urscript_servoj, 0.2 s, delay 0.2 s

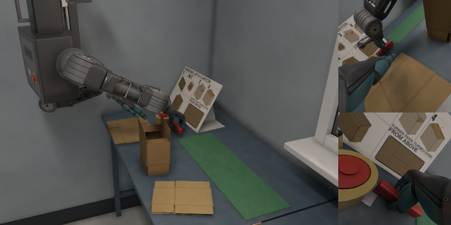R joints 60 18 -93 70 26 -62 85, 619 -66 815, 0 -2 -100, 98 -18 0, 16, tips 15 26 125, 21 57 126, 4 57 125, -13 58 122. L joints -6 14 -32 126 4 -83 10, 366 58 885, -11 5 -99, -88 46 12, 30, tips 56 -104 75, 27 -144 97, 5 -153 102, -18 -142 102. Torso joints 428. Base. Camera -324 -1402 1652, 50 76 -41, 84 -55 1
servoj([1.0488, 0.3079, -1.6180, 1.2295, 0.4526, -1.0892, 1.4780]) # right
rq_move(212) # right
set_thumb([0.015, 0.026, 0.125]) # right
set_index([0.021, 0.057, 0.126]) # right
set_middle([0.004, 0.057, 0.125]) # right
set_ring([-0.013, 0.058, 0.122]) # right
servoj([-0.1031, 0.2441, -0.5646, 2.1965, 0.0768, -1.4521, 0.1703]) # left
rq_move(177) # left
set_thumb([0.056, -0.104, 0.075]) # left
set_index([0.027, -0.144, 0.097]) # left
set_middle([0.005, -0.153, 0.102]) # left
set_ring([-0.018, -0.142, 0.102]) # left
set_torso([0.428])
set_base([0.000, 0.000, 0.0000])

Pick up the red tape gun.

servoj([1.0805, 0.2499, -1.6570, 1.1939, 0.4626, -1.1814, 1.3711]) # right
rq_move(255) # right
set_thumb([0.018, 0.060, 0.113]) # right
set_index([0.019, 0.036, 0.116]) # right
set_middle([0.005, 0.045, 0.120]) # right
set_ring([-0.012, 0.052, 0.120]) # right
rq_move(176) # left
set_ring([-0.018, -0.145, 0.098]) # left
